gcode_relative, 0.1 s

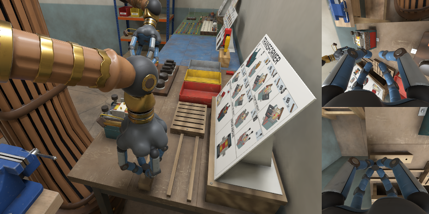R 633 -259 90, 0 0 -100, 64 76 0, 19, tips 0 -20 178, 19 0 179, 0 19 178, -19 0 179. L 442 172 205, 6 -70 -71, -75 44 -50, 35, tips 0 28 179, 27 0 179, 0 -28 179, -28 0 178. Base. Camera 788 -573 542, -27 77 -58, 95 32 0

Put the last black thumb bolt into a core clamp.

T1 G91 G1 X-1.2 Y0.8 Z4.3 A0.0 B0.0 C0.0 S4.1
T2 G91 G1 X0.0 Y0.0 Z0.0 A0.0 B0.0 C0.0 S36.0
